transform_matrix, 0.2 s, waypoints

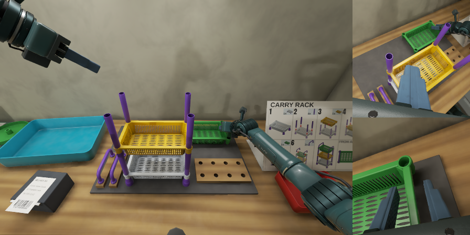R 720 -258 840, 75 10 -65, -1 -99 -16, 37. L 483 202 1237, 52 -52 -68, -71 -71 0, 0. Base. Head 0 36. Camera 117 0 1352, 81 0 -59, 0 -100 0
right matrix: 0.661 -0.005 0.750 0.720 -0.121 -0.988 0.099 -0.258 0.741 -0.156 -0.654 0.840; gripper: 0.037
left matrix: 0.476 -0.706 0.524 0.483 -0.480 -0.708 -0.518 0.202 0.737 -0.005 -0.676 1.237; gripper: 0.000
base: 0.000 0.000 0.000
head: 0.000 0.631

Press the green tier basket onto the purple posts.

right matrix: 0.661 -0.006 0.750 0.720 -0.121 -0.988 0.099 -0.258 0.741 -0.156 -0.654 0.840; gripper: 0.002
head: 0.001 0.631
